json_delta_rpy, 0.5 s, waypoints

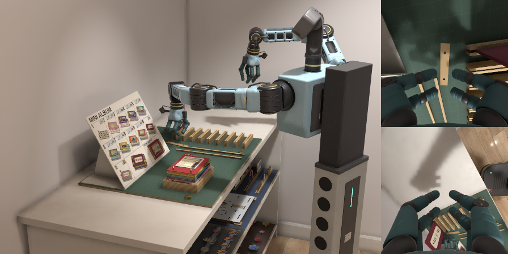R 557 -212 1077, 20 -3 -98, -97 15 -20, 16, tips 19 -16 131, 19 16 131, -19 16 131, -19 -16 131. L 609 209 871, -1 0 -100, 29 -96 0, 21, tips 19 19 109, 19 -19 109, -19 -18 109, -19 18 109. Base. Camera -1079 1707 1669, 69 -65 -32, -68 -73 0

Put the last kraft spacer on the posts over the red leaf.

{"right": {"position": {"x": -0.2, "y": 0.1, "z": 0.1}, "index": {"index_x": 0.0, "index_y": -0.3, "index_z": -0.1}, "middle": {"middle_x": 0.0, "middle_y": 0.1, "middle_z": 0.0}, "ring": {"ring_x": 0.0, "ring_y": -0.1, "ring_z": 0.0}}, "left": {"position": {"x": 2.8, "y": 1.9, "z": -51.4}, "rotation": {"roll": 0.0, "pitch": -0.3, "yaw": -1.5}, "thumb": {"thumb_x": 0.0, "thumb_y": 0.1, "thumb_z": 0.0}, "index": {"index_x": 0.0, "index_y": -0.1, "index_z": -0.1}, "middle": {"middle_x": 0.0, "middle_y": 0.6, "middle_z": -0.1}, "ring": {"ring_x": 0.0, "ring_y": -0.1, "ring_z": 0.1}}, "base": {"forward": 0.0, "left": -0.1, "turn_left": 0.0}}
